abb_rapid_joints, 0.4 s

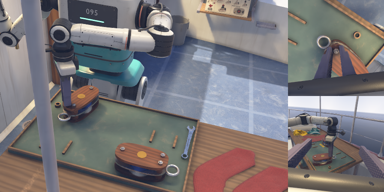R joints -4 41 80 137 -45 89 -5, 253 -279 332, 60 80 -7, 79 -60 -7, 128. L joints 98 16 -88 91 -82 94 23, 449 28 87, 0 1 -100, -78 -62 0, 19. Torso joints 295. Base. Camera 1278 471 770, -80 -17 -58, -26 96 8
T_ROB_R: MoveAbsJ [-3.8,40.7,79.6,137.5,-44.9,88.5,-5.1], vmax, fine, tool0;
T_ROB_R: g_MoveTo 128.0;
T_ROB_L: MoveAbsJ [98.0,16.4,-88.1,90.6,-82.4,94.4,23.1], vmax, fine, tool0;
T_ROB_L: g_MoveTo 19.0;
Set_torso [294.7];
Set_base [0.0,0.0,0.0];

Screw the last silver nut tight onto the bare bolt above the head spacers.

T_ROB_R: MoveAbsJ [-3.8,40.4,79.6,137.6,-44.9,88.7,-5.3], vmax, fine, tool0;
T_ROB_L: MoveAbsJ [99.5,16.7,-90.2,91.1,-81.1,92.4,72.1], vmax, fine, tool0;
Set_torso [296.1];
